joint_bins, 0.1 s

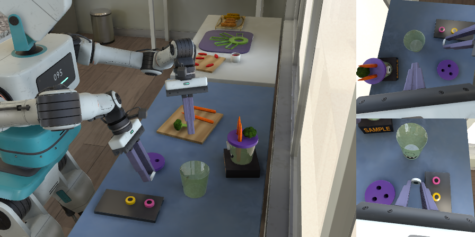R joints 109 15 -116 120 -108 72 -67, 428 -49 60, 42 -5 -91, -8 -100 2, 28. L joints 70 25 -49 91 73 -100 -17, 537 78 157, 17 -32 -93, -94 -32 -6, 0. Torso joints 312. Base. Camera 779 -937 841, -23 82 -52, 97 25 -3

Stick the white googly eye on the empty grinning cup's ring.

127 119 124 130 112 135 142 44 136 116 120 117 124 124 121 0 128 128 128 128
